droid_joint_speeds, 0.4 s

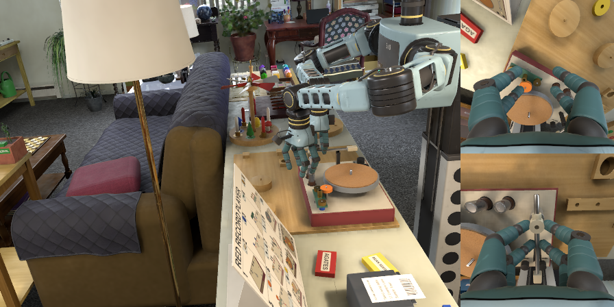R joints 68 23 -90 115 -113 91 3, 333 -10 134, 2 0 -100, -1 -100 0, 16, tips 19 -16 130, 19 16 130, -19 9 131, -19 -10 130. L joints 97 56 -108 116 -92 77 0, 421 204 181, 0 -1 -100, 49 -87 0, 45, tips 18 31 131, 19 -30 131, -19 -31 131, -19 31 131. Torso joints 752. Base. Camera 555 1353 772, 6 -91 -42, -100 -2 -10

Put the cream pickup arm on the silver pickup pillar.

[-0.03, 0.00, -0.04, -0.03, -0.05, -0.04, -0.02, 0.99, 0.000, 0.000, 0.000, 0.000, 0.000, 0.000, 0.000, 0.000, 0.000, 0.000, 0.000, 0.000, 0.00, 0.00, 0.00, 0.00, 0.00, 0.00, 0.00, 0.59, 0.000, 0.000, 0.000, 0.000, 0.000, 0.000, 0.000, 0.000, 0.000, 0.000, 0.000, 0.000, 0.000, 0.000, 0.000, 0.000]
